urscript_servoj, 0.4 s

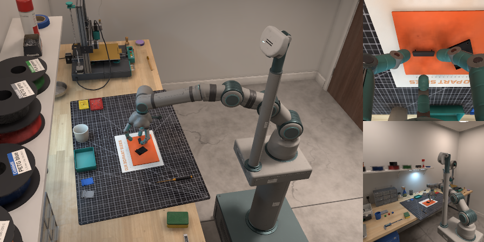R joints -77 47 15 44 3 65 -78, 244 737 37, -1 16 -99, -90 43 8, 54, tips 0 -37 179, 32 18 179, -32 19 179. Camera -1205 845 1379, 74 -18 -64, -20 -98 4
servoj([-1.3489, 0.8211, 0.2622, 0.7651, 0.0472, 1.1429, -1.3559])
rq_move(180)
set_thumb([0.000, -0.037, 0.179])
set_index([0.032, 0.018, 0.179])
set_middle([-0.032, 0.019, 0.179])

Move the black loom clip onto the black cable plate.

servoj([-1.3490, 0.8238, 0.2690, 0.7697, 0.0476, 1.1275, -1.3568])
set_index([0.032, 0.019, 0.179])
set_middle([-0.032, 0.018, 0.179])
